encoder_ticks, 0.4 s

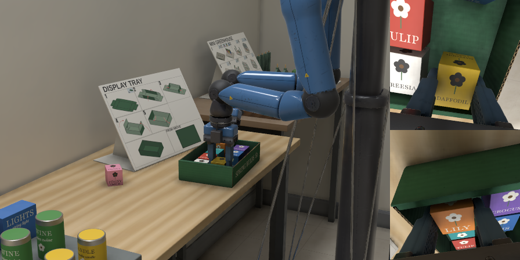R joints -20 -10 103 24 -84 -71, 349 -17 58, -1 44 -90, -100 -2 1, 49. L joints -13 -25 118 0 -93 104, 277 171 58, 0 0 -100, -100 -2 0, 45. Torso joints 782. Base. Camera -356 1760 653, 40 -88 -27, -91 -41 0
1815,1929,3219,2327,1090,1237,49,1900,1769,3386,2047,987,3232,45,782,0,0,2048

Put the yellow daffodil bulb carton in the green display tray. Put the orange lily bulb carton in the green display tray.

1814,1930,3188,2325,1123,1224,38,1901,1771,3355,2047,1018,3231,37,782,0,0,2048
